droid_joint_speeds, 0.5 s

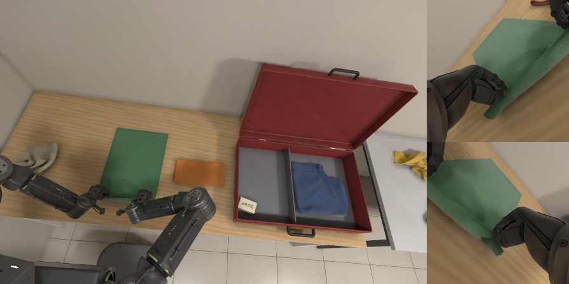R joints 80 34 -129 121 18 -68 114, 401 -104 836, -4 0 -100, 100 7 -4, 0, tips 15 43 100, 16 51 106, 3 44 102, -10 42 102, -23 44 92. L joints 89 22 -139 120 22 -65 126, 401 80 836, -5 1 -100, -100 8 5, 0, tips 14 -42 101, 25 -45 105, 2 -48 106, -11 -41 102, -23 -43 92. Torso joints 787. Base. Camera 181 -328 1965, 45 -7 -89, 7 -99 12

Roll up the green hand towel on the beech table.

[-0.06, 0.00, 0.13, -0.23, 0.26, 0.19, -0.28, 1.00, 0.000, 0.000, 0.000, 0.000, 0.000, 0.000, 0.000, 0.000, 0.000, 0.000, 0.000, 0.000, 0.000, 0.000, 0.000, -0.09, 0.06, 0.14, -0.22, 0.21, 0.19, -0.31, 1.00, 0.000, 0.000, 0.000, 0.000, 0.000, 0.000, 0.000, 0.000, 0.000, 0.000, 0.000, 0.000, 0.000, 0.000, 0.000, 0.001, 0.000, 0.000, 0.000]
